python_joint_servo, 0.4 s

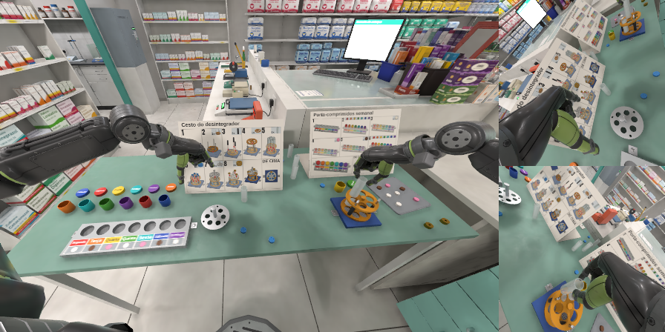R joints 86 60 -76 92 98 -64 -15, 536 -268 190, 0 0 -100, 70 71 0, 11, tips 15 29 124, 15 64 125, 7 44 63, -10 43 57, -22 41 51. L joints 94 72 -84 117 89 -62 11, 453 250 203, 0 0 -100, -82 58 0, 65, tips 15 7 124, 15 -101 125, 6 -43 74, -10 -40 66, -21 -39 59. Torso joints 463. Base. Camera 106 16 560, 74 14 -65, 19 -98 0
right.servo_j([1.502, 1.056, -1.333, 1.610, 1.704, -1.119, -0.266])
right.gripper.move(0.011)
right.move_thumb(0.015, 0.029, 0.124)
right.move_index(0.015, 0.064, 0.125)
right.move_middle(0.007, 0.044, 0.063)
right.move_ring(-0.010, 0.043, 0.057)
right.move_little(-0.022, 0.041, 0.051)
left.servo_j([1.645, 1.255, -1.458, 2.036, 1.558, -1.087, 0.195])
left.gripper.move(0.065)
left.move_thumb(0.015, 0.007, 0.124)
left.move_index(0.015, -0.101, 0.125)
left.move_middle(0.006, -0.043, 0.074)
left.move_ring(-0.010, -0.040, 0.066)
left.move_little(-0.021, -0.039, 0.059)
torso.move(0.463)
base.move(0.000, 0.000, 0.000)

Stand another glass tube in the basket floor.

right.servo_j([1.473, 1.067, -1.324, 1.555, 1.723, -1.113, -0.345])
right.gripper.move(0.000)
right.move_thumb(0.015, 0.036, 0.123)
right.move_index(0.016, 0.057, 0.124)
right.move_middle(0.007, 0.045, 0.063)
right.move_ring(-0.010, 0.042, 0.057)
right.move_little(-0.021, 0.041, 0.052)
left.gripper.move(0.064)
left.move_index(0.015, -0.102, 0.124)
left.move_middle(0.006, -0.043, 0.075)
